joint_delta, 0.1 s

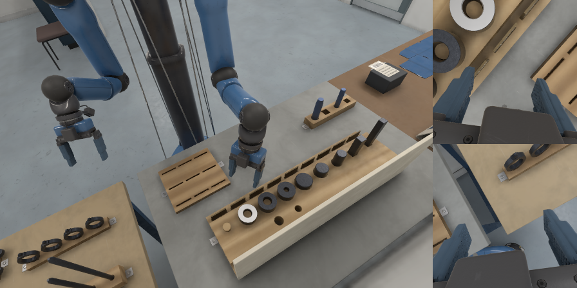R joints 11 -12 142 6 -100 -9, 415 -261 205, 50 0 -87, 0 -100 0, 94. L joints 7 9 104 13 -99 -43, 532 219 109, 24 -19 -95, -64 -77 -1, 75. Torso joints 781. Base. Camera 886 148 760, -62 0 -79, 15 98 -11

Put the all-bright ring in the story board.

L508434563480477488500 B500500500
